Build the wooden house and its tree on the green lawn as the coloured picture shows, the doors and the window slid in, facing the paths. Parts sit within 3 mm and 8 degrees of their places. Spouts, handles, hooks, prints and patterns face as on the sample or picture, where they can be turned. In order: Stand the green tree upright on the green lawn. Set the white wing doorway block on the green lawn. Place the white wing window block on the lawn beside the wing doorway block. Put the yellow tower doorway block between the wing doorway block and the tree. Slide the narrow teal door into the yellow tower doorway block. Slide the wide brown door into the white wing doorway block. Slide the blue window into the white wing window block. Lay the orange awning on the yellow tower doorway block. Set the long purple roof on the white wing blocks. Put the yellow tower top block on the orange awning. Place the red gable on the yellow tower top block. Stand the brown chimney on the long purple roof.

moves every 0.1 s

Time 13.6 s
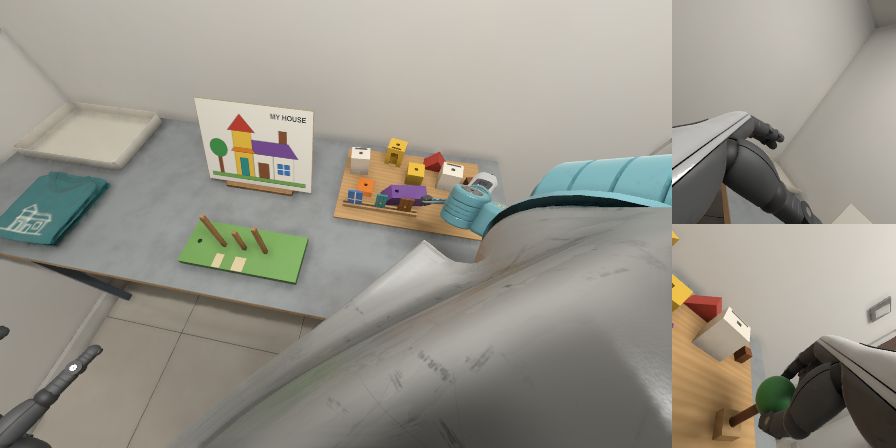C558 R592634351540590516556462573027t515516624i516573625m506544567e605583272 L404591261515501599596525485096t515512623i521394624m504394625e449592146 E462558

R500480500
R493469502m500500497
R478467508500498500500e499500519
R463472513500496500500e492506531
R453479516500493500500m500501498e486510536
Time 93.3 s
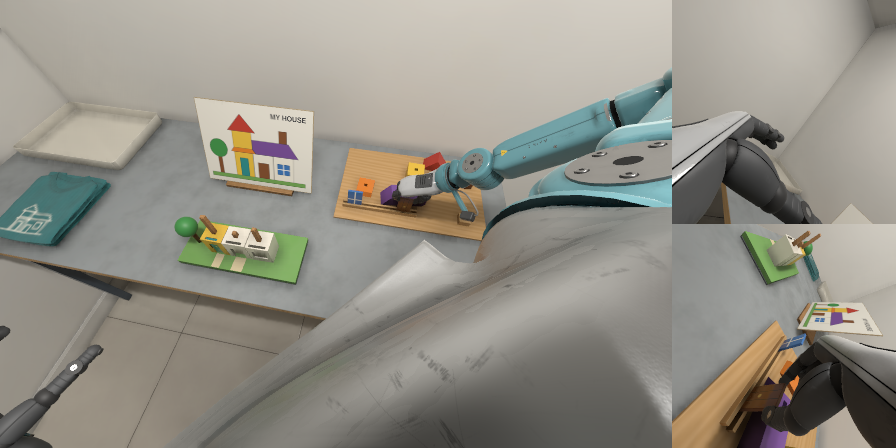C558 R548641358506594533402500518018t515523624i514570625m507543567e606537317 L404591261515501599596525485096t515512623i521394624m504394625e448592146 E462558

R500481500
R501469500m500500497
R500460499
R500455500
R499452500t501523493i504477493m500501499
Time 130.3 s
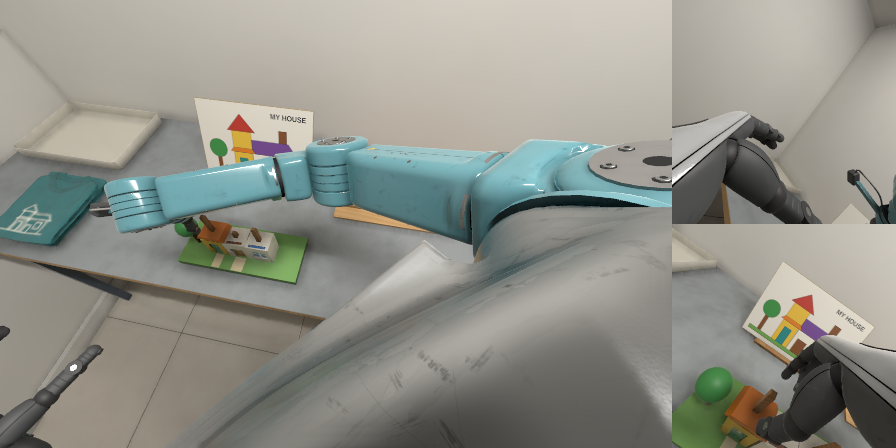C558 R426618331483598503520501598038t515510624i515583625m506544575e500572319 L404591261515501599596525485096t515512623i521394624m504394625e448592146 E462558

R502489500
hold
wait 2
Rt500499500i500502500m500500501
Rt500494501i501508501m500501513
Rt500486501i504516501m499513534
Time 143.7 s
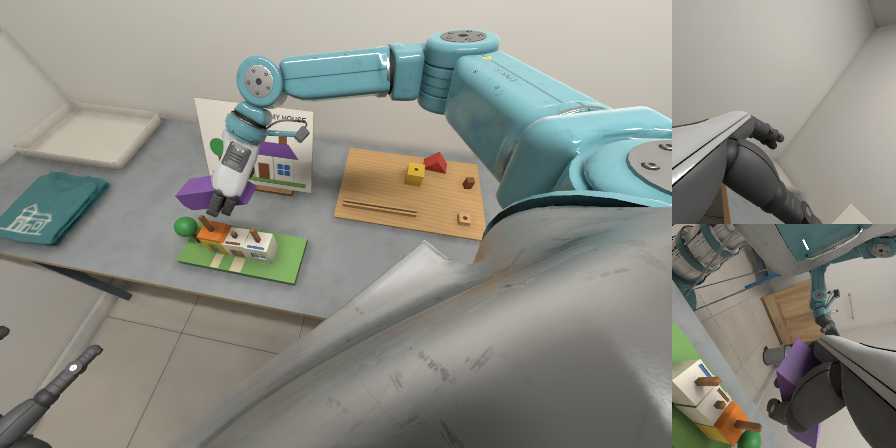C558 R447599326454588509479499402017t515533622i521562623m504567624e541549345 L404591261515501599596525485096t515512623i521394624m504394625e448592146 E462558

hold
Rt501509498i500498501
R500500500t500499502i499509504m500492494
Rt500483505i498523505m501481479
Rt499469504i497534501m502479464
Rt499467500i498530497m501486462
Rt501473497i497518496m501493475
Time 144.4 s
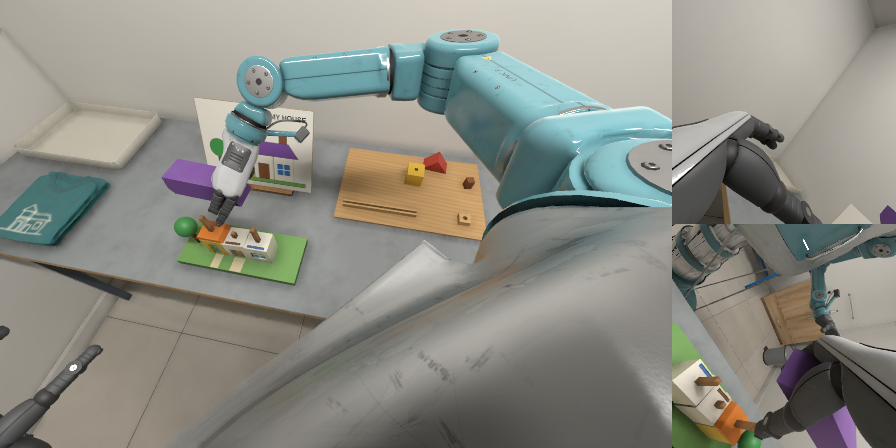C558 R447600326454588509479499402053t514503627i518597627m505546591e541549345 L404591261515501599596525485096t515512623i521394624m504394625e448592146 E462558

Rt501482496i497510497m501497487
Rt501488497i497505498m501498490
Rt500493498i498503499m501498489
Rm500499488
Rt499500500m500499488
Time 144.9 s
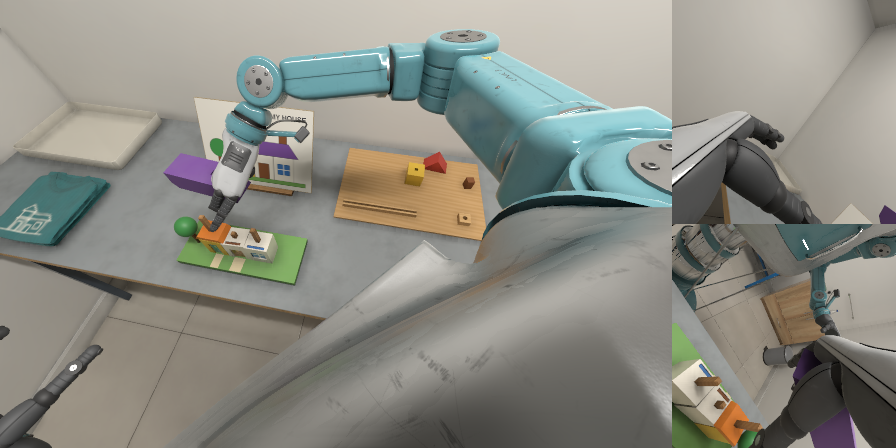C558 R447600326454588509479499402079t516482621i515608623m506543583e541549345 L404591261515501599596525485096t515512623i521394624m504394625e448592146 E462558

Rt499503501m500499487
Rt499504502i500499501m500500487
Rt499505502m500501486
Rt499506502i500498501m501501486
Ri500499500m501503491
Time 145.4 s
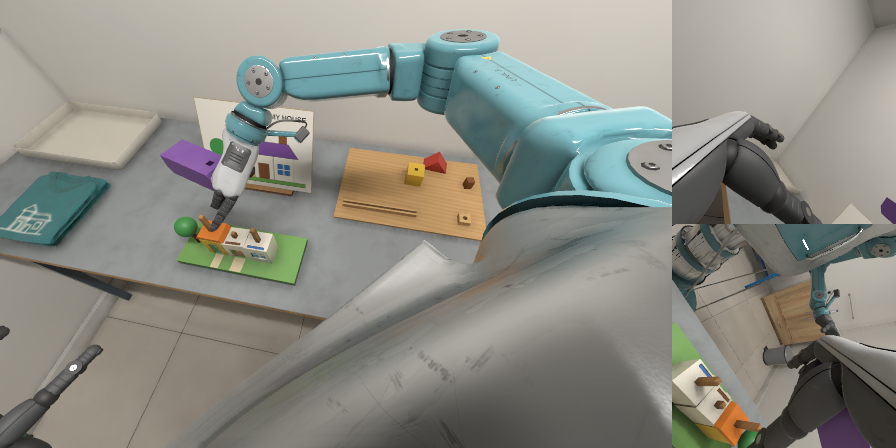C558 R447600326454588509479499402074t515485622i515606624m506544572e541549345 L404591261515501599596525485096t515512623i521394624m504394625e448592146 E462558

Rt500504501i501500500
Rt500504501m500502494
Rm500500496
Rt500505502
Rm499500497
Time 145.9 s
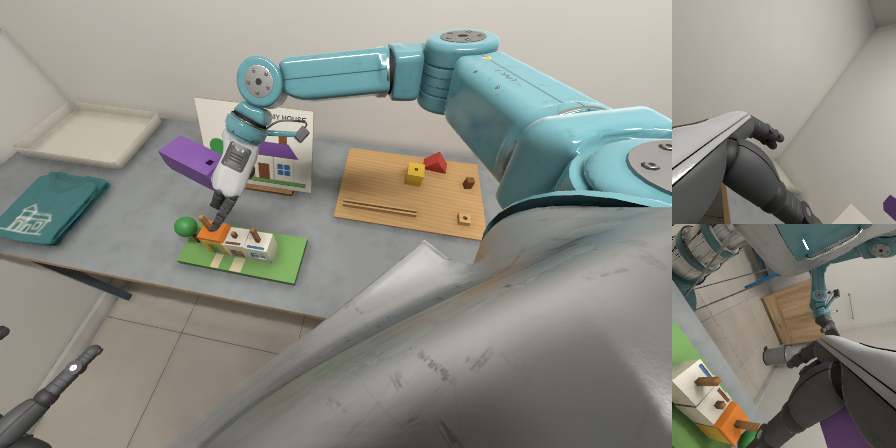C558 R447600326454588509479499402073t516487623i516606624m507545570e541549345 L404591261515501599596525485096t515512623i521394624m504394625e448592146 E462558

hold
Rm499499498
Rt499502500
Rm500499499
Rt499501500
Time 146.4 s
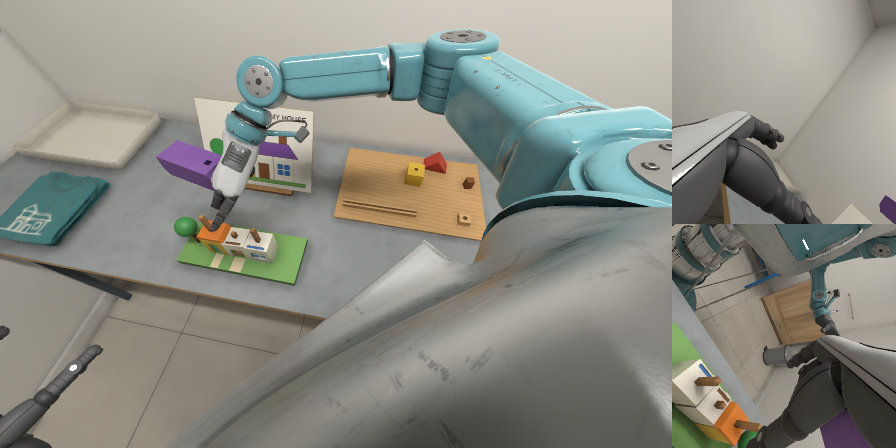C558 R447600326454588509479499402070t515490624i516606624m506545571e541549345 L404591261515501599596525485096t515512623i521394624m504394625e448592146 E462558

Rm500499499
Rt500499500m500499500
Rt500498500m500500503
Rm500500504
Rt500499500
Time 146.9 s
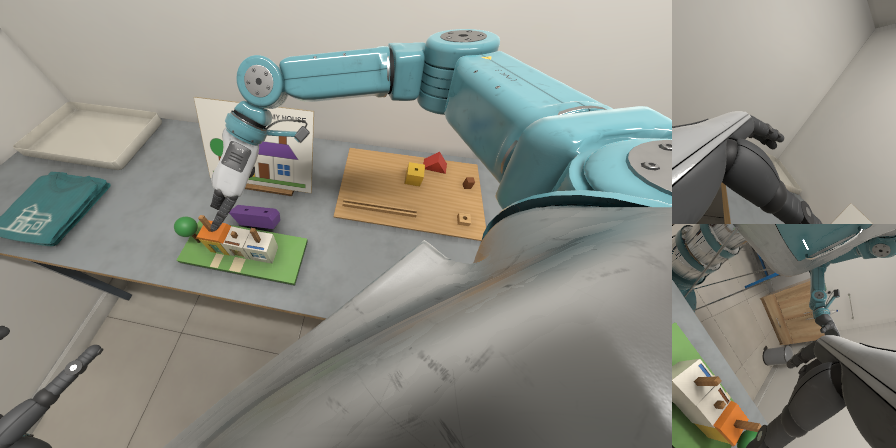C558 R447599326453588509479499402071t515489623i516606624m506544573e541549345 L404591261515501599596525485096t515512623i521394624m504394625e448592146 E462558

Rt500499500
hold
hold
hold
hold
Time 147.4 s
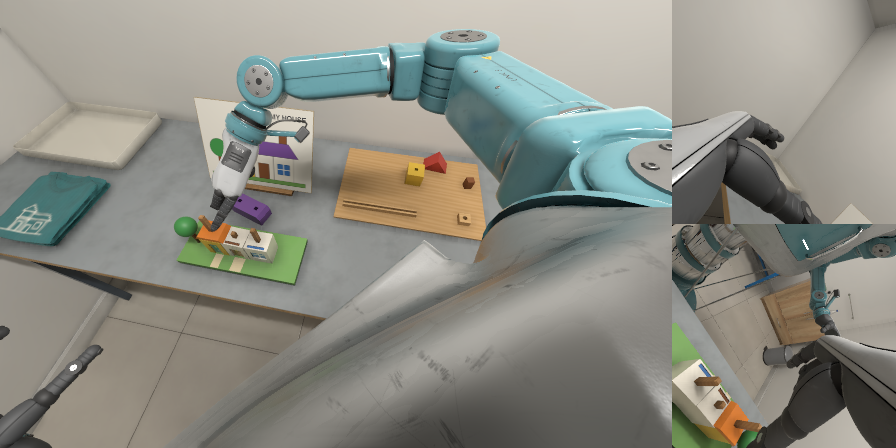C558 R447599326453588509479499402072t515488623i516606624m506544574e541549345 L404591261515501599596525485096t515512623i521394624m504394625e448592146 E462558

hold
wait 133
R498496510t500510502i499488502
R496496521500500501500t500516502i499483502
R494513529501504506500t500515501i500484501
R494534531503509511500t500510500i500490500
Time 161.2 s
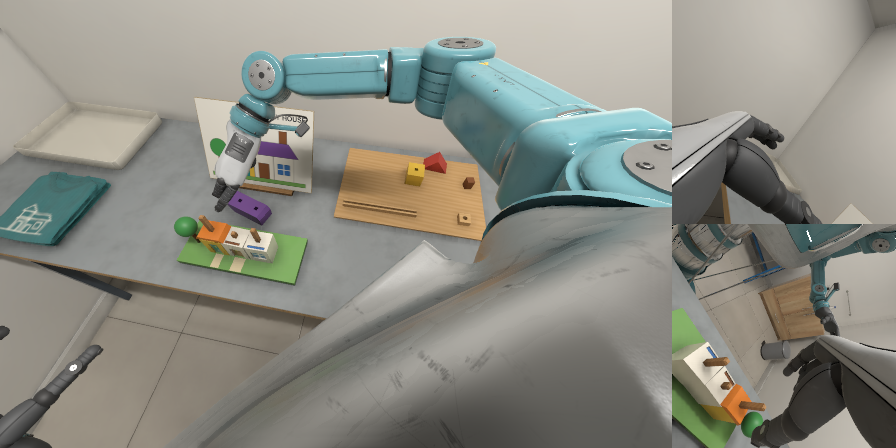C558 R445603335449585512476499403048t515503625i515589625m506544574e541551345 L404591261515501599596525485096t515512623i521394624m504394625e449592146 E462558

R495545530506513515500t500503500i500496500e517528493
R495548527507515518500t500504500i500498500e519531490
R496550525508515518500t500505500i500495500
R497550525508514515500t500500499i500499500
R499545524506509509500t500500499i500498500
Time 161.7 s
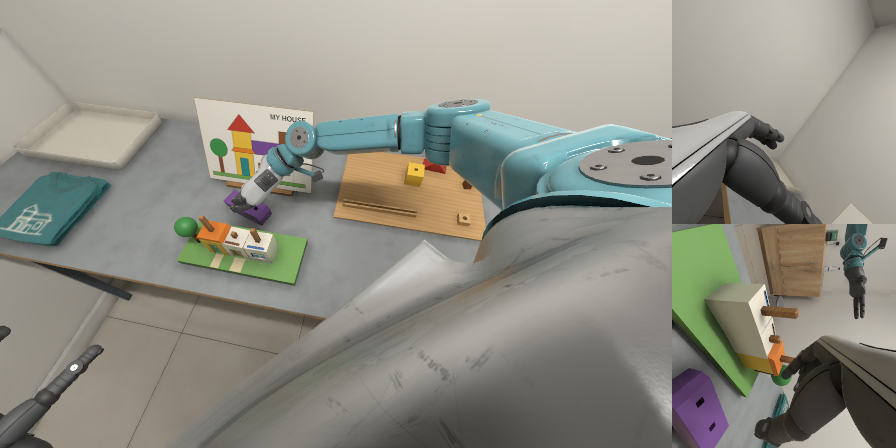C558 R442628350434566535453500412041t515508624i515584625m506544574e548569338 L403591261515501599596525485096t515512623i521394624m504394625e448592146 E462558

R500540523t500500499i500502500
R500531518t500501500
R500523512
R501512506
R501504502
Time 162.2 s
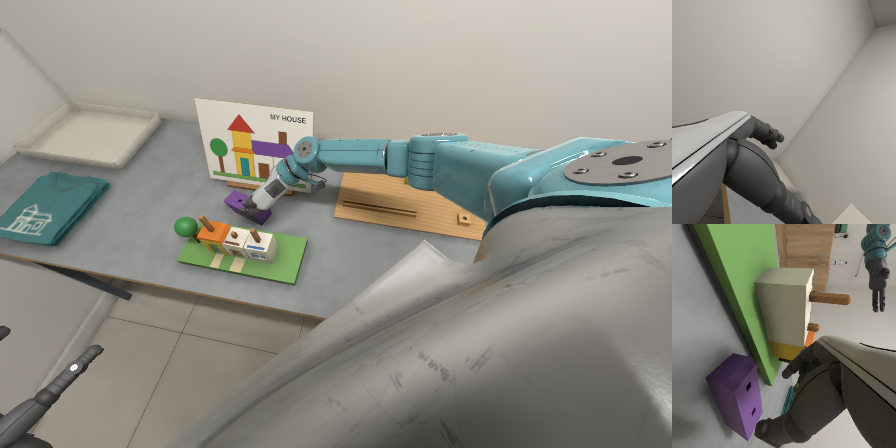C558 R442640357433564537452500412041t515508624i515585625m506544574e542580332 L404591261515501599596525485096t515512623i521394624m504394625e448592146 E462558

hold
hold
R495510501
R491520503500500501500
R490526504
R490526506
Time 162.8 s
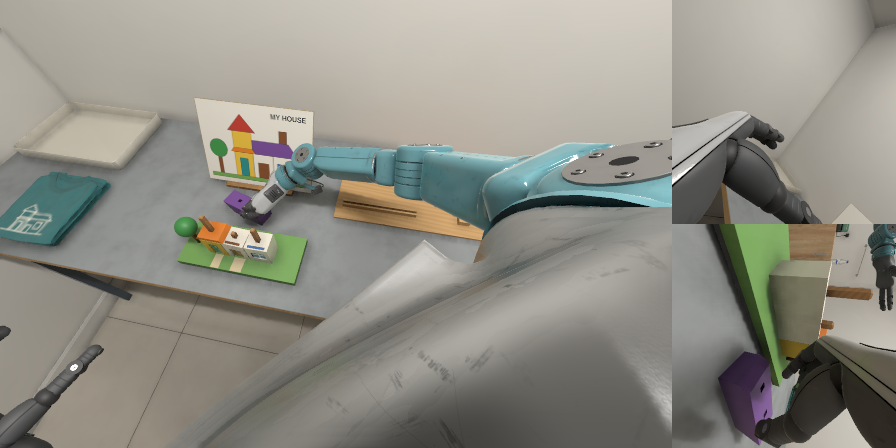C558 R440647358432564537452500412041t515508624i515585625m506544574e535583328 L404591261515501599596525485096t515512623i521394624m504394625e448592146 E462558

R491523505500501500500
R493519503
R496511502
hold
hold
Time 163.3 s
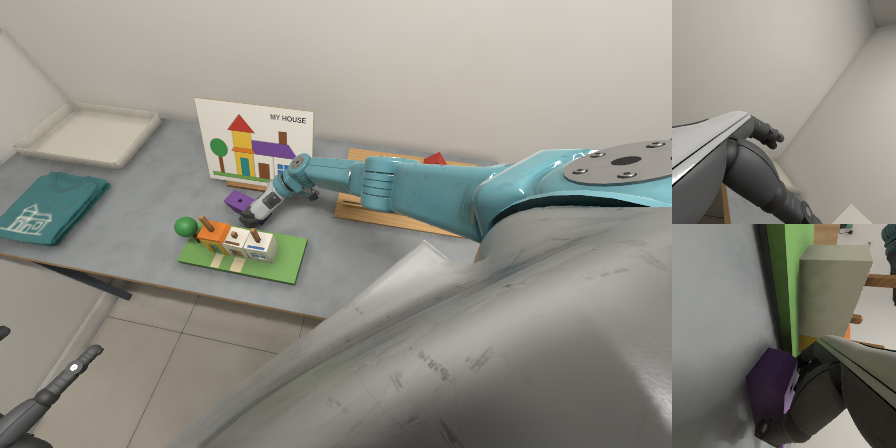C558 R437655360432564537451500413041t515508624i515585625m506544574e522584323 L404591261515501599596525485096t515512623i521394624m504394625e448592146 E462558

hold
Rt500503500i500497500
Rt500505500i500495500
Rt500505500
Rt500504500i500495500
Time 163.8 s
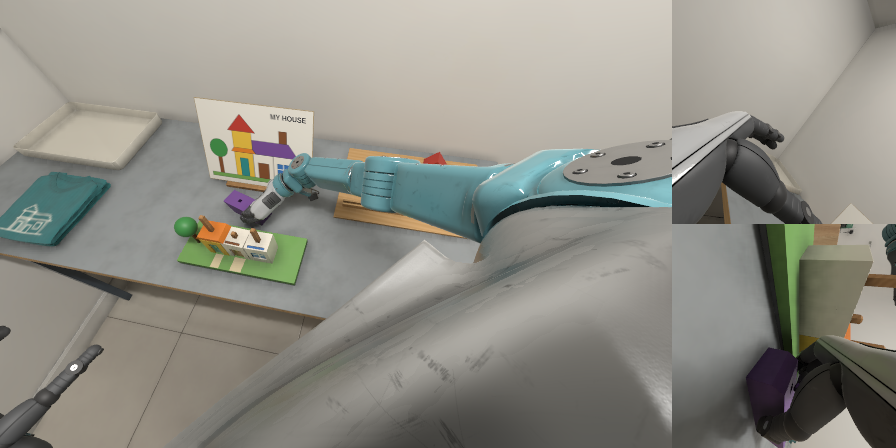C558 R437655360433564537451500413035t515512624i515581625m506544574e522584323 L404591261515501599596525485096t515512623i521394624m504394625e448592146 E462558

Rt500504500i500495500
Ri500495500
Rt500498500i500495500
Rt500503500
Rt501513499i501488498m500500498
Rt501523496i502481495m500500497
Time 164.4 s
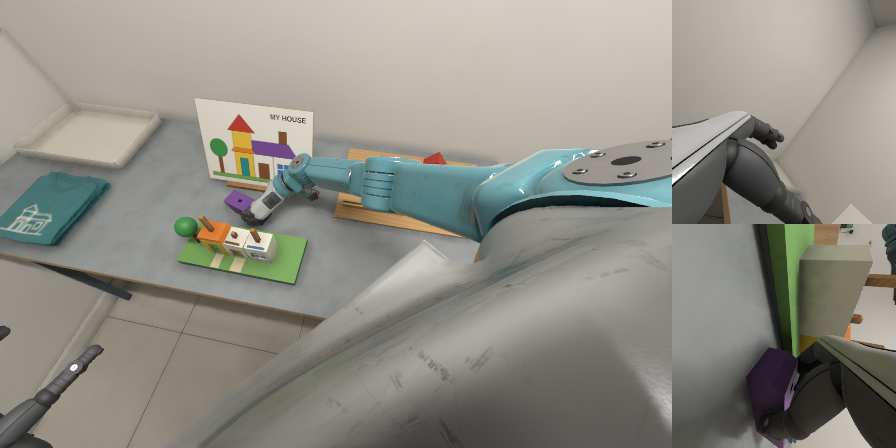C558 R437655360433564537451500413029t515515624i515575625m506544573e522584323 L404591261515501599596525485096t515512623i521394624m504394625e448592146 E462558

Rt502525495i503478494
Rt502526495i503476494m500500497
Rt502525495m500500497
Rm501500497
Rm501500497
R500498500
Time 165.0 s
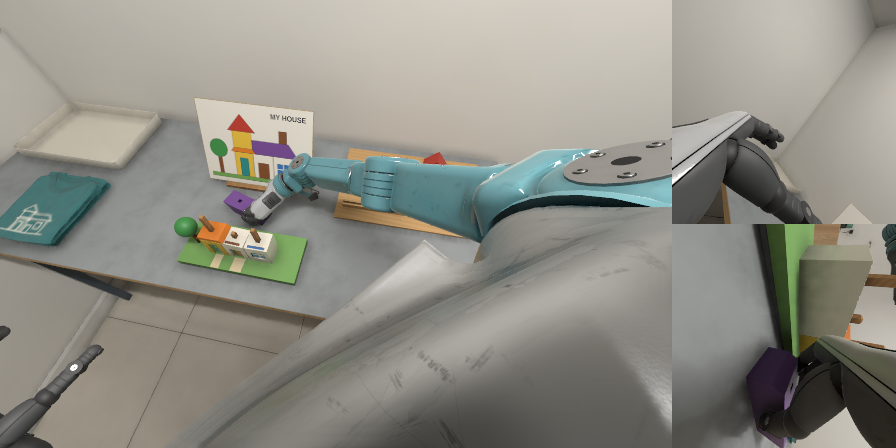C558 R437655360433564537451500413028t515516624i515575625m507544568e522584323 L404591261515501599596525485096t515512623i521394624m504394625e448592146 E462558

R500486500m500500497
R500473500499502498500e530491519
R505467496495507493500m500500497e537480527
R509467491492513488500
R512472487489516485500
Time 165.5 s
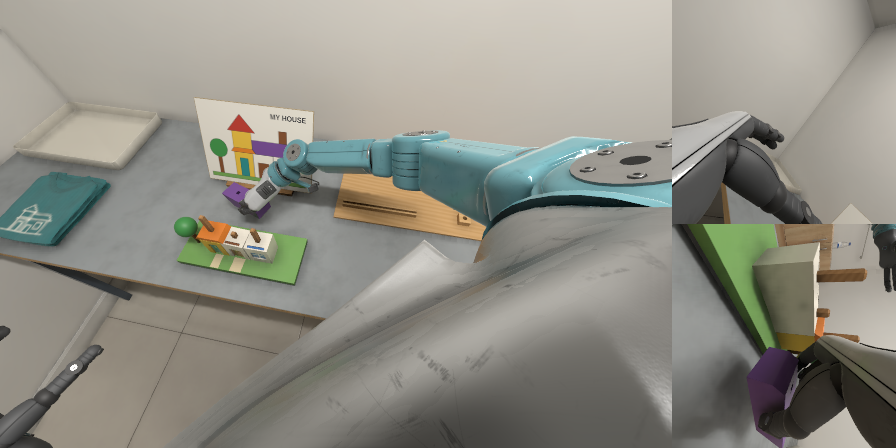C558 R439643359444572540442501418028t515516624i516575625m507544564e536577334 L403591261515501599596525485096t515512623i521394624m504394625e448592146 E462558

R513477484486518485500m500501499
R515482485484520485500
R516485486483520486500
R517486486482520487500
R517487486481520487500e500470508
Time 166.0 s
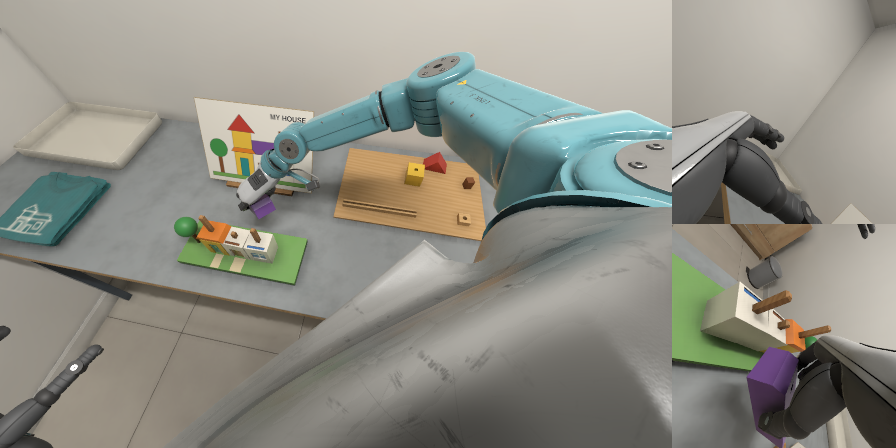C558 R448634351478593531418500443029t515516624i515575625m507545563e540555344 L404591261515501599596525485096t515512623i521394624m504394625e448592146 E462558

R517487486481520488500
R517488486480519490500
R518489486480519492500
R518489486479519493500
R518490485479519494500
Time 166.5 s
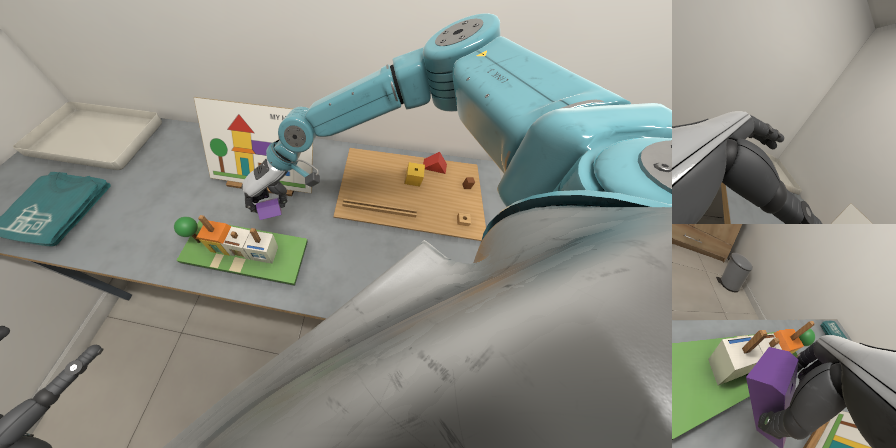C558 R459628342501600499403500475029t515516624i515575625m507545563e544547346 L404591261515500599596525485096t515512623i521394624m504394625e448592146 E462558

R519492486479519496500
R520493486479519498500
R521495486478519499500e526500498
R522497486478519500500e531504495
R523498486479519502500e535510492
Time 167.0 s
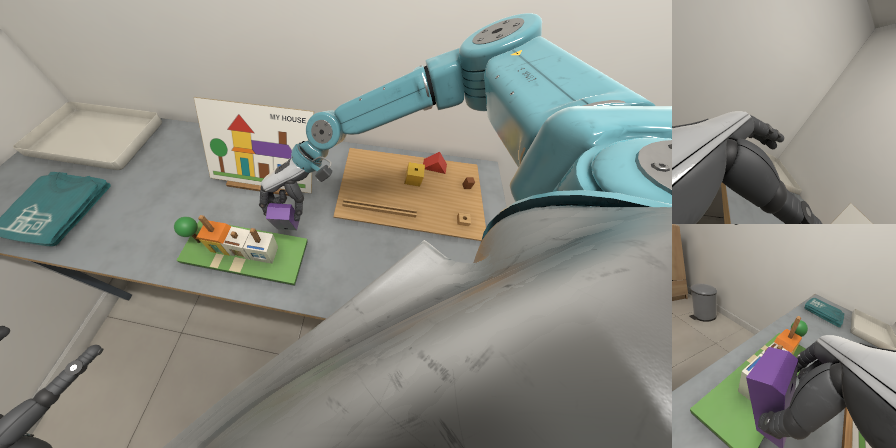C558 R468624334499593464400501507029t515516624i515575625m507545563e558547344 L404591261515501599596525485096t515512623i521394624m504394625e448591146 E462558

R524501487479519504500e537513489
R525504487479519505500
R525506487479519507500
R526508487480518508500
R524509489483516508500
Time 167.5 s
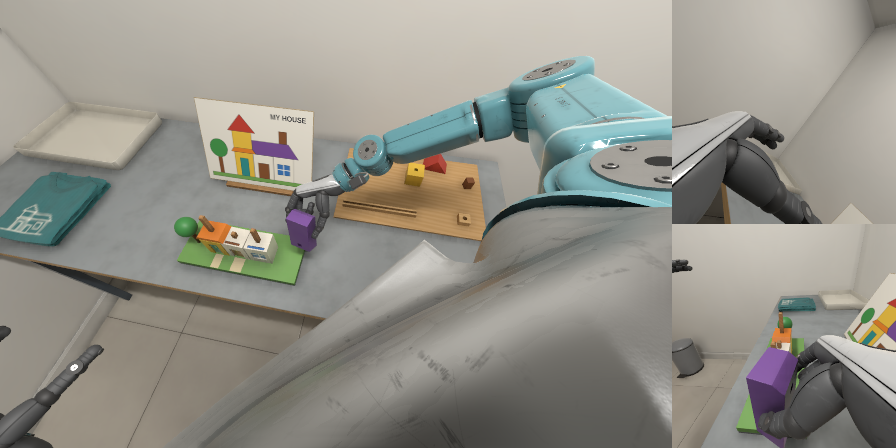C558 R481626325470569434410502543029t515516624i515575625m507545563e578557336 L403591261515501599596525485096t515512623i521394624m504394625e448592146 E462558

R519510491486514508500
R516510491488513508500
R514512493489512508500
R512515494491510507500
R510517494492509506500
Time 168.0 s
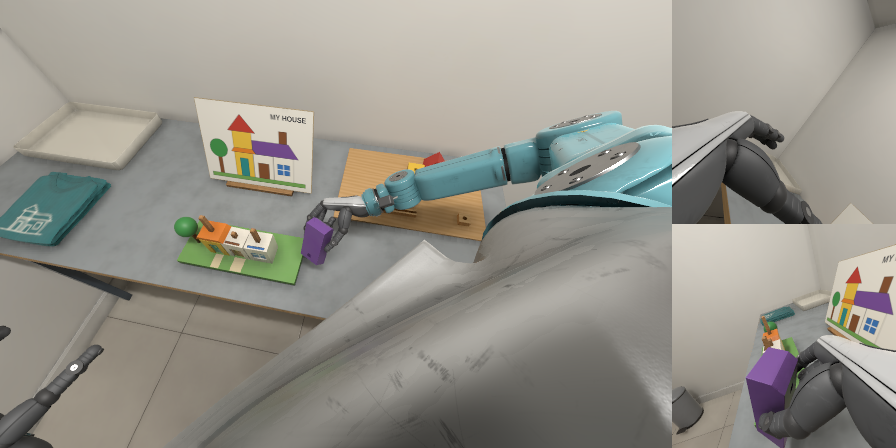C558 R489631321446548431422501562029t515516624i515575625m507545563e590568323 L403591261515501599596525485096t515512623i521394624m504394625e448592146 E462558

R508519496494507505500
R504521498496505503500e501527477
R501516499e498520485
R500507499e498509493
R500501500e499501499
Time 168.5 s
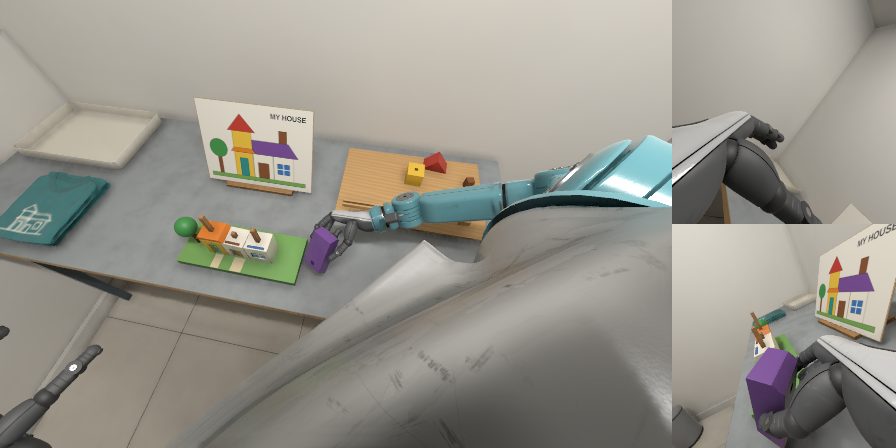C558 R491639320438541433427501568029t515516624i515575625m507545563e591579313 L404591261515501599596525485096t515512623i521394624m504394625e448592146 E462558

Re499500501
hold
hold
R500497501
R500487502502499499500
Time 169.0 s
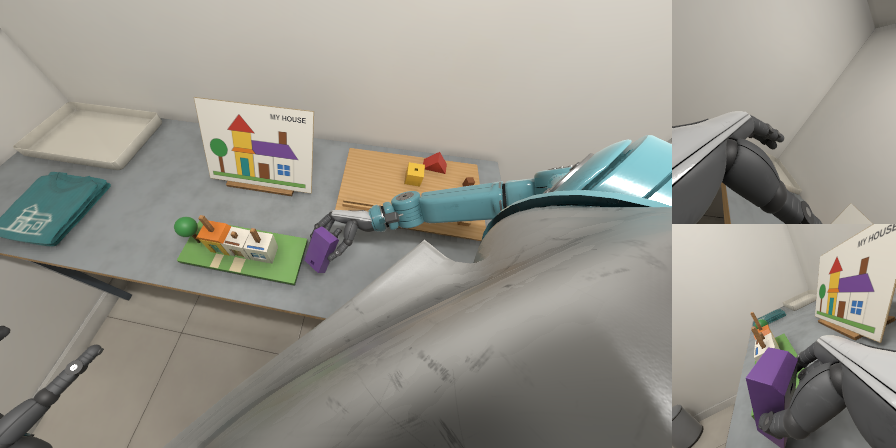C558 R491638320438541433427502568029t515516624i515575625m507545563e591579313 L404591261515501599596525485096t515512623i521394624m504394625e448592146 E462558

R500477505505498496500t503525494i502477494e508481509
R500478511510495490500e505473518
R501485517516492485500e498467526
R502491520520491484500e493464529
R504495519521491484500
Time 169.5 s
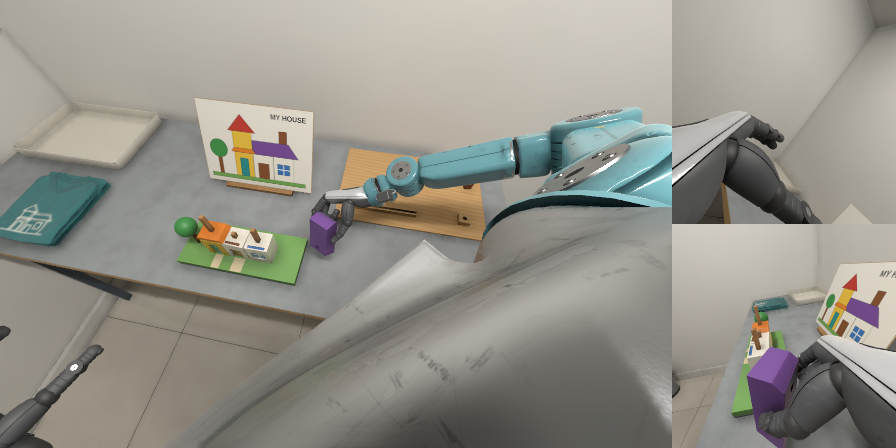C558 R492631328459570441419502559029t516516624i514575625m507545563e592564323 L404591261515501599596525485096t515512623i521394624m504394625e448592146 E462558

R508498514521492485500
R512499509521492486500
R514502501520492487500
R514504496520492488500
R515505493522492489500
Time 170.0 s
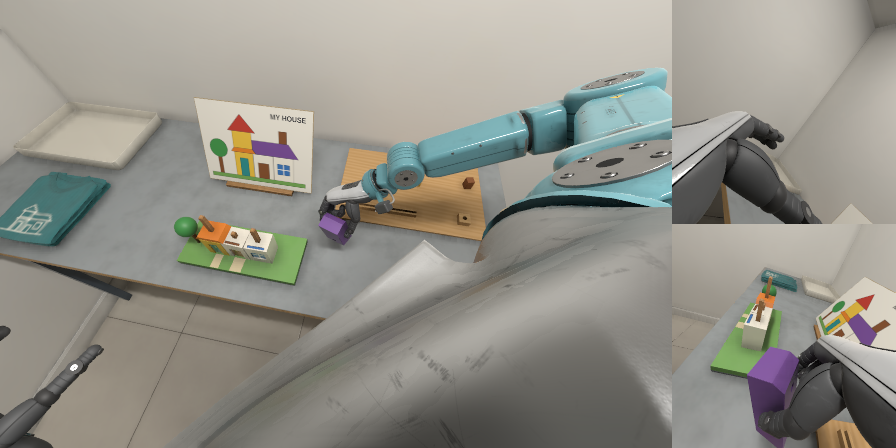C558 R500633330486594469412502547028t516516624i514575625m507545563e592554328 L404591261515501599596525485096t515512623i521394624m504394625e448592146 E462558

R516505491523491489500
R516506490524491489500
R516507490525490490500
R516507490526490491500
R517508490526490492500t500525495
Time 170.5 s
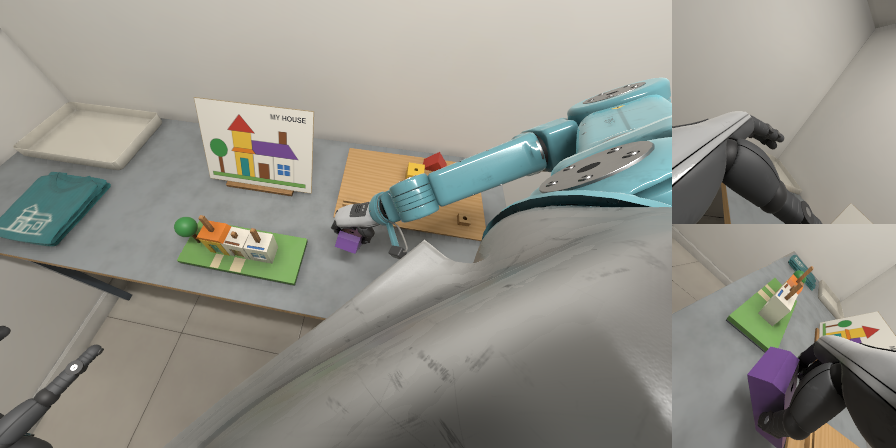C558 R509637326506599513405501532028t516516624i514575625m507545563e595556325 L404591261515501599596525485096t515512623i521394624m504394625e448592146 E462558

R516510490526490492500
R515512491526491493500
R511516492526491495500
R508519494526490495500
R505520495525490496500
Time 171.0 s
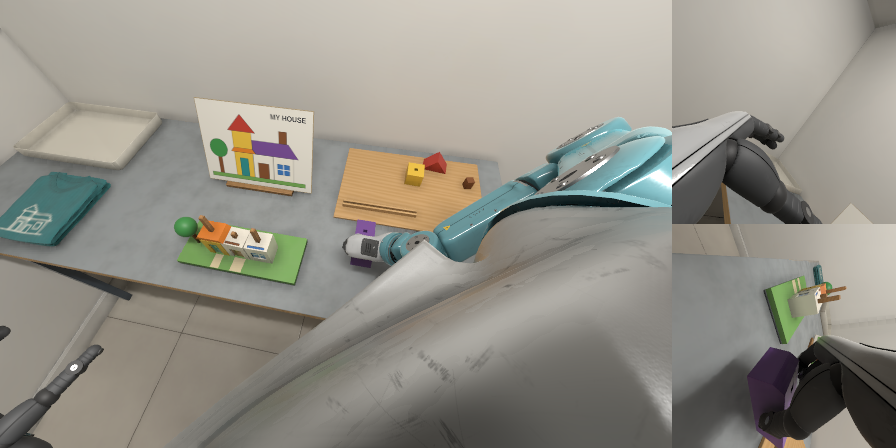C558 R516644324510581558401501516029t515516624i514575625m507545563e594567319 L403591261515501599596525485096t515512623i521394624m504394625e448592146 E462558

R502520496523491497500
R501520497518493498500e491524490
R500520499512496499500e491519493
R500516500506498500500e493512495
R500508500502499500500
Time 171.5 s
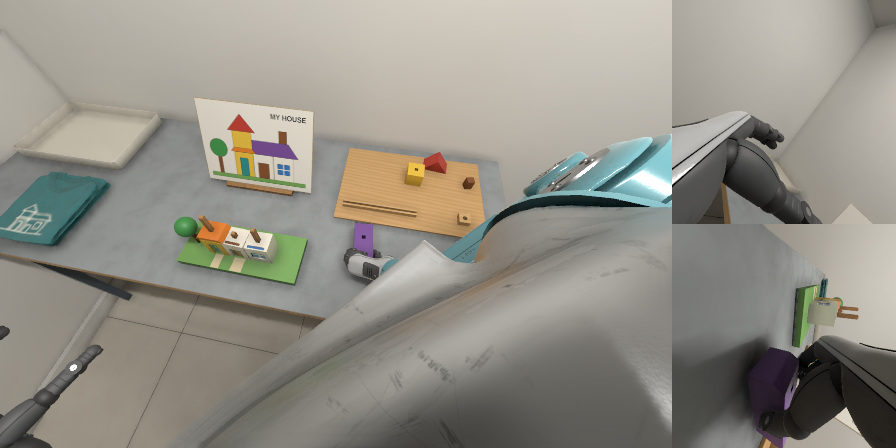C558 R516653324505565576400500507029t515516624i514575625m507545563e591578314 L404591261515501599596525485096t515512623i521394624m504394625e448592146 E462558

hold
hold
hold
R500500500501500499500
R500502499502499498500
R500504498502499498500
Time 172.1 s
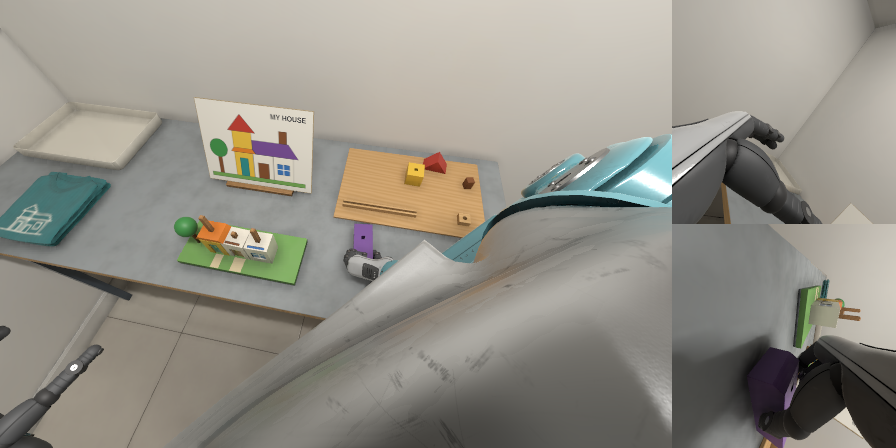C558 R516654324506564577400501506029t515516624i514575625m507545563e590579314 L404591261515501599596525485096t515512623i521394624m504394625e448592146 E462558

R500505499
R500505500
hold
R500499500
hold
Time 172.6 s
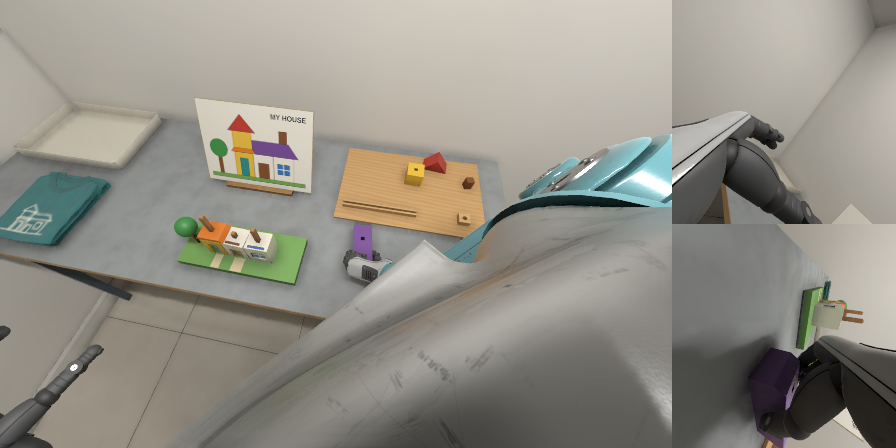C558 R516655324506563578400502506029t514516624i514575625m507545563e589580314 L403591261515501599596525485096t515512623i521394624m504394625e448592146 E462558

hold
hold
Rt500525495i504477495
hold
Rt500514498i502487498
Rt501501500i499498500
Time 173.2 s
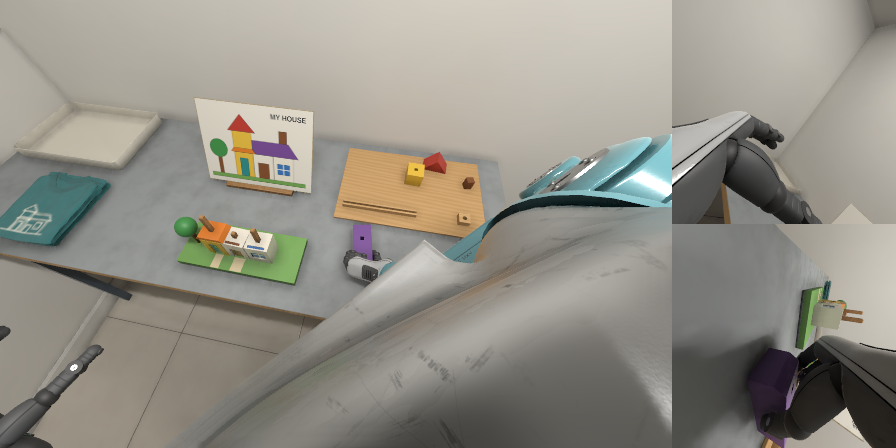C558 R516655324506563578400502506029t513516624i515575625m507545563e590580314 L404591261515501599596525485096t515512623i521394624m504394625e448592146 E462558

R501501500t501499500i499501500
Rt501499500i499501500
Rt500499500i500502500
Rt500498500i500502500
Rt500495500i500506500m500499504
Rt501497500i501505500m500500506
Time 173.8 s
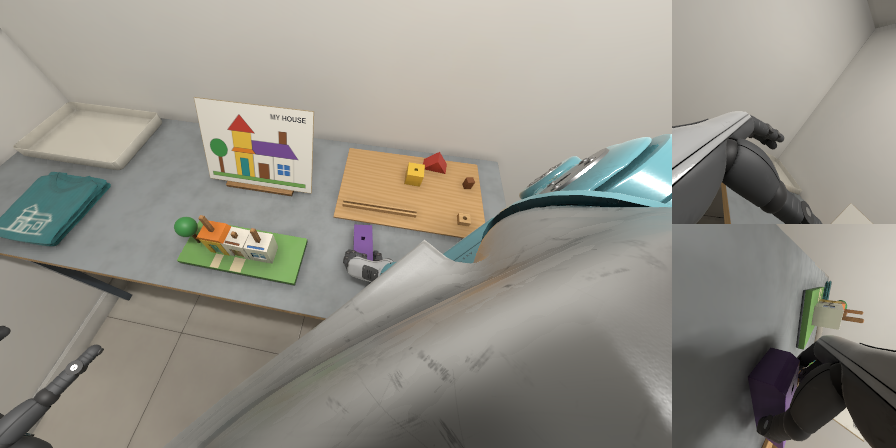C558 R516655324506563578400502506036t514511624i514581625m507544565e590580314 L404591261515501599596525485096t515512623i521394624m504394625e448592146 E462558

Rt501499500i501503500m500500506
Rm500500506
Rt500501500m499499505
Rm499499504
hold
Rm500500501
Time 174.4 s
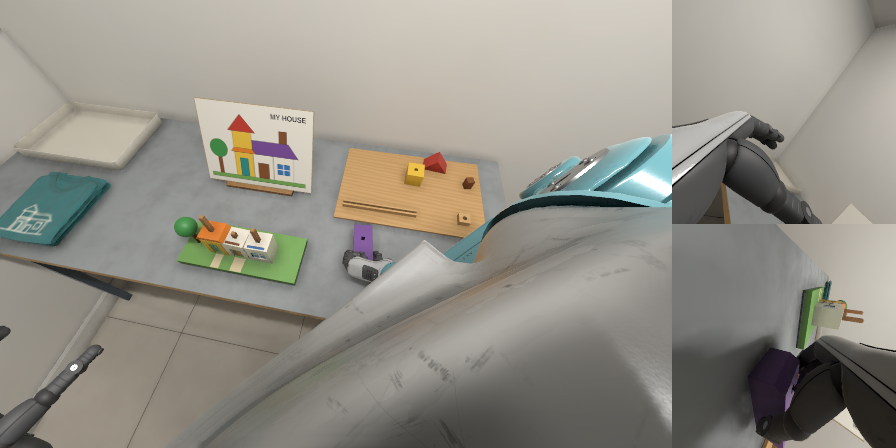C558 R516655324506563578400502506037t515511624i515582625m506543574e590580314 L404591261515501599596525485096t515512623i521394624m504394625e448592146 E462558

hold
R500500497
R499501491
R499501486
R499501483
R499501483
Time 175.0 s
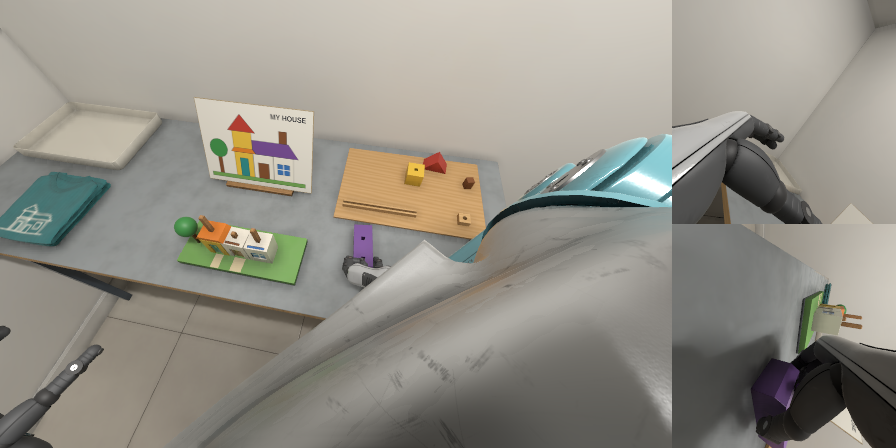C558 R516655318506563578400502506037t515511624i515582625m506543574e589582311 L404591261515501599596525485096t515512623i521394624m504394625e448592146 E462558

R499501485
R499501490
hold
hold
hold
Rt500505500i500495500
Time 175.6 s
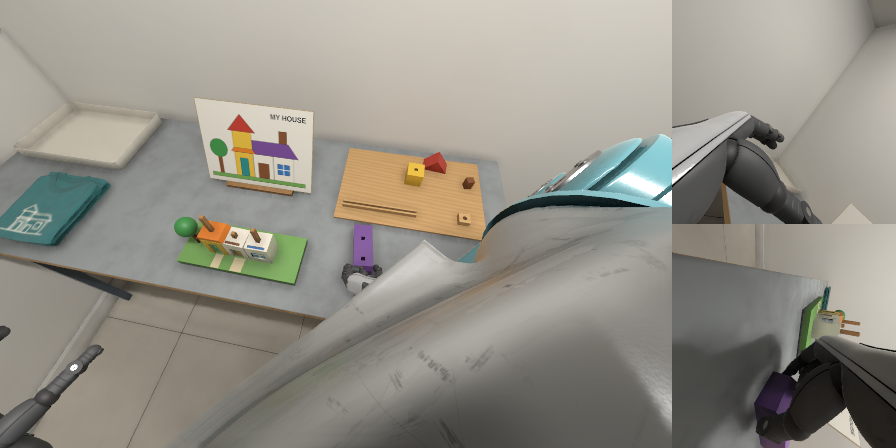C558 R516656314506563578400502506037t515511624i515582625m506543574e589584309 L404591261515501599596525485096t515512623i521394624m504394625e448592146 E462558

R500500500
Ri500495500
Rt500504500i500495500
Rt500502500i501497500
Rt501511498i502489498m500500498
Rt501520496i502480496m500500497
Rt501524495i502477495m500500497
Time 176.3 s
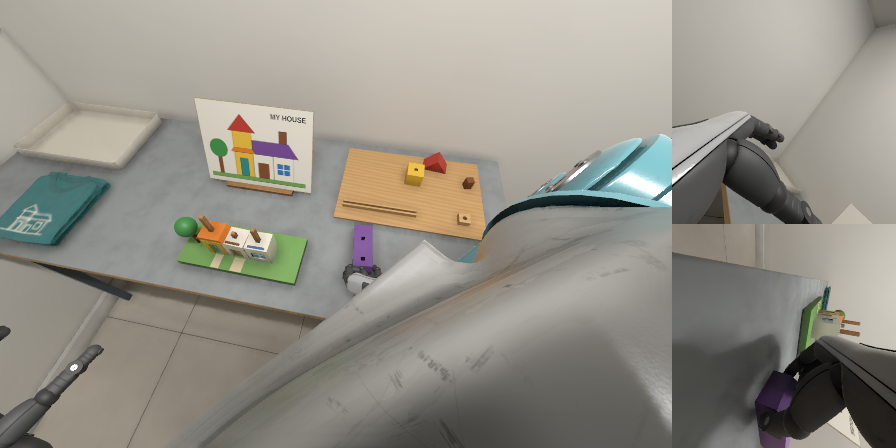C558 R516656314506563578400502506028t515516624i515576625m506543572e589584309 L404591261515501599596525485096t515512623i521394624m504394625e448592146 E462558

Rm500500497
Rt502524495i503476494m500500497
Rm500500497
Rm500500497
hold
Rt502525495m500500497
Re508501488
Rm500500497e515503478
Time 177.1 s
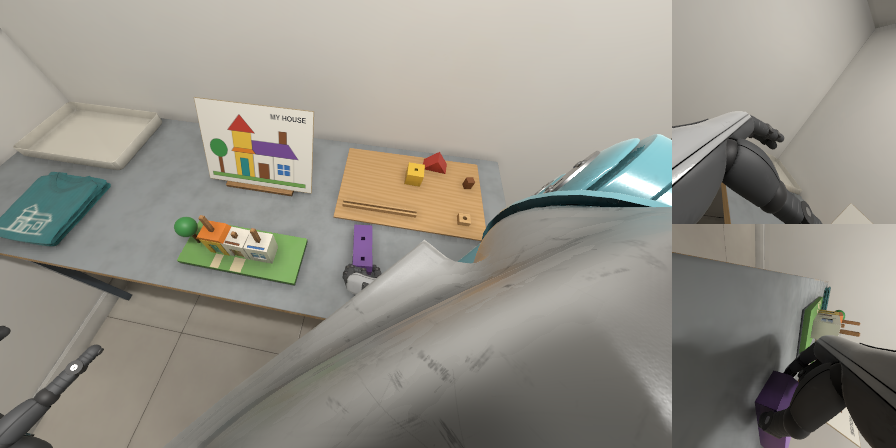C558 R516656314506563578400502506028t515517624i515575625m506543565e590585308 L404591261515501599596525485096t515512623i521394624m504394625e448592146 E462558

Re516503475
Rm500501498e514503475
Re512503473
Re511503471
Re510503469
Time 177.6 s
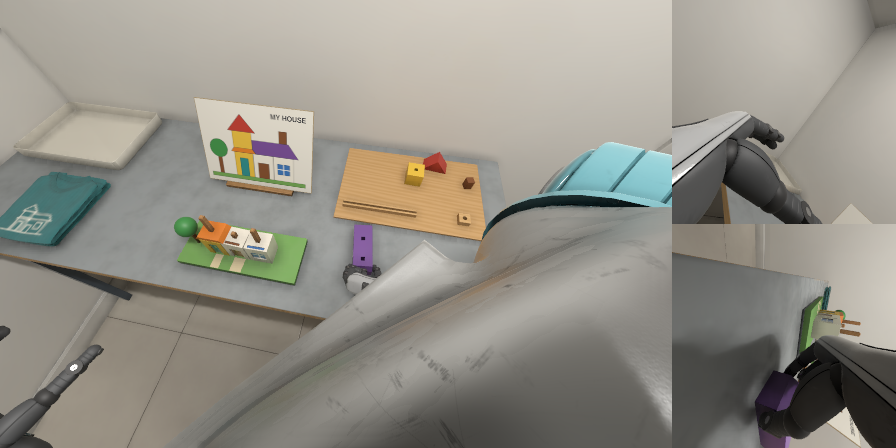C558 R516656314506563577400502506028t515517624i515575625m506544563e597586293 L403591261515501599596525485096t515512623i521394624m504394625e448592146 E462558

Re509503467
Re507503465
Re505503463
Re502503461
Re499503459
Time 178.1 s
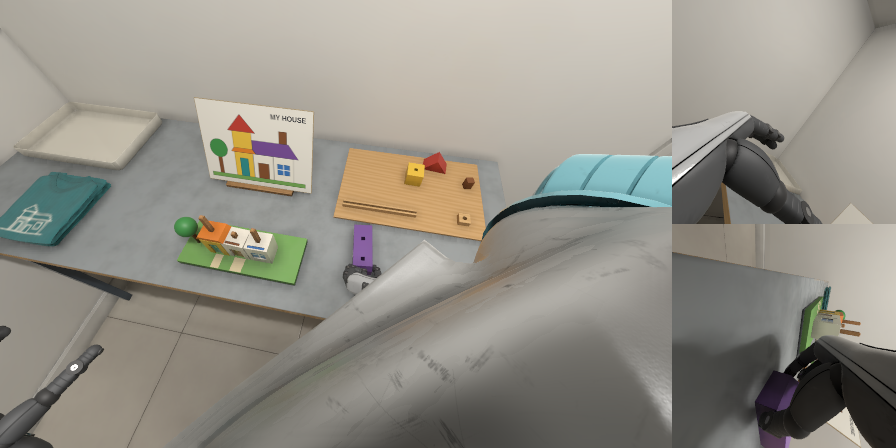C558 R516656314506563577400502506028t515517624i515575625m506544563e600588275 L403591261515501599596525485096t515512623i521394624m504394625e448592146 E462558

Re496503459
Re493503459
Re490503459
Re487502461
Re485502464
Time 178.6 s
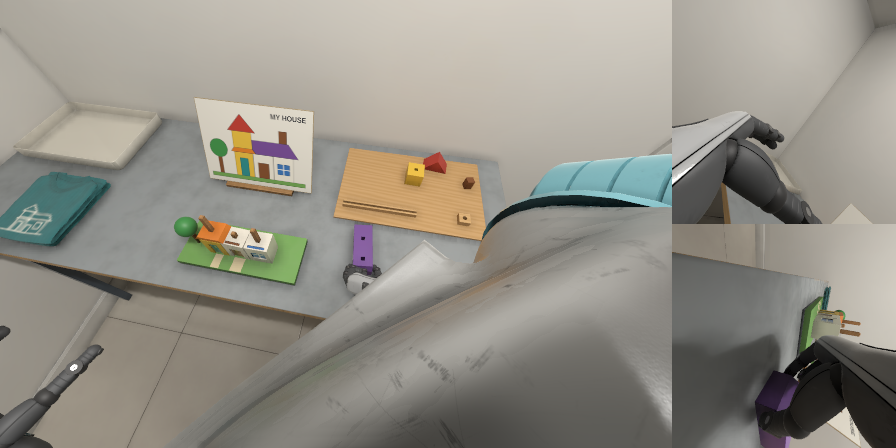C558 R516656314506563577400502506028t515517624i515575625m506544563e596589253 L403591261515501599596525485096t515512623i521394624m504394625e448592146 E462558

Re484501468
Re485501473
Re487501479
R499495501497501500500e499500497
R499489502493503501500
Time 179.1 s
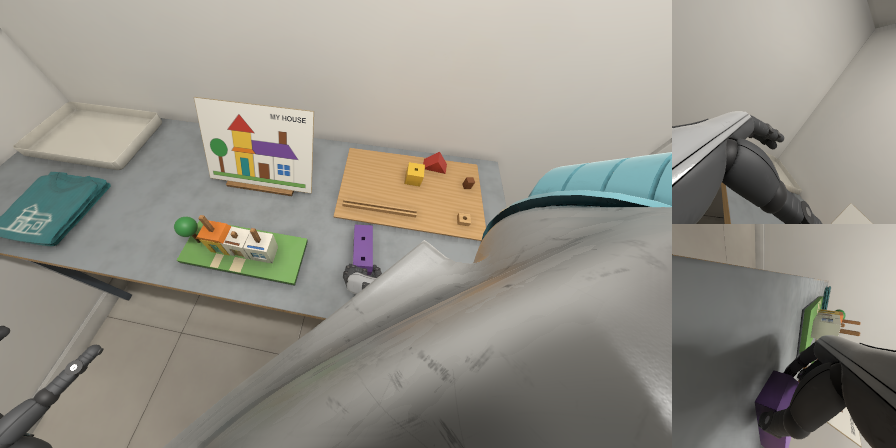C558 R516655314506563577400502506028t515517624i515575625m506544563e590589242 L404591261515501599596525485096t515512623i521394624m504394625e448592146 E462558

R500483504486506502500
R500480505478509503500
R500478505473511504500
R500477505472512506500
R501478505472512508500
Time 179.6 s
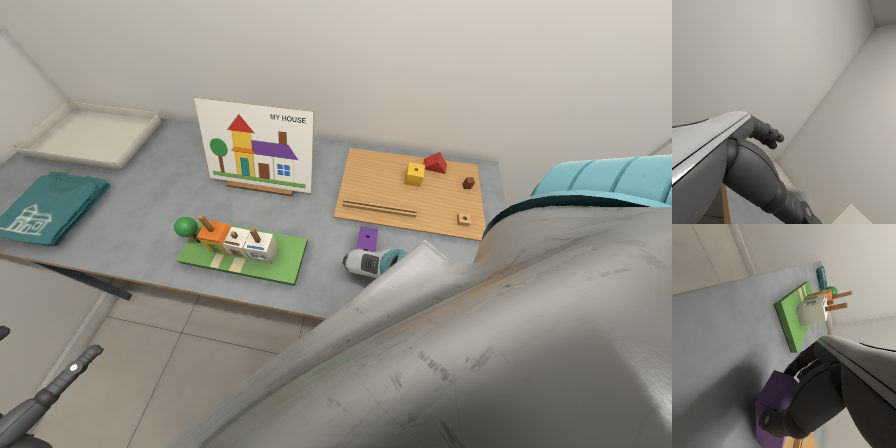C558 R516645315511589545403501522028t516517624i515575625m506544563e600588264 L404591261515501599596525485096t515512623i521394624m504394625e448592146 E462558

R501480505472513509500
R502482505472513511500
R502485506473513512500
R503485506474513513500
R503484505474513515500
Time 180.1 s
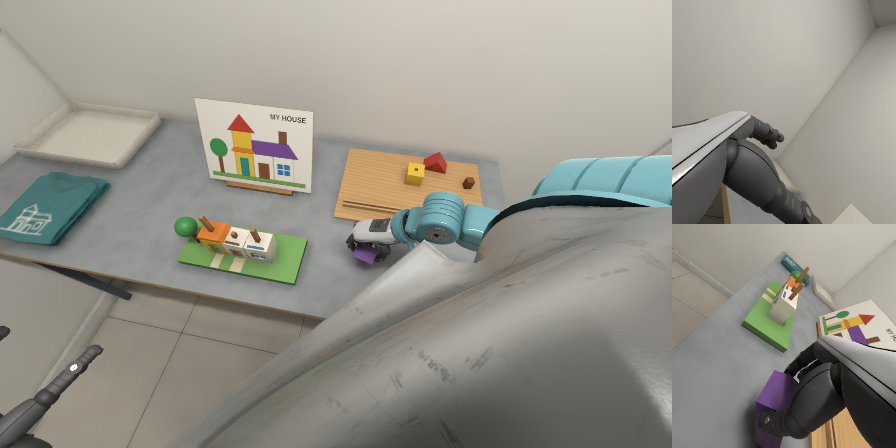C558 R517637316496600495410499545028t516517624i515575625m506544563e606580280 L404591261515501599596525485096t515512623i521394624m504394625e448592146 E462558

R503484504475514516500
R504485505476514517500e510483502
R504488504477514518500e508488496
R504491504478514519500e505495489
R504496504479514520500e499506481
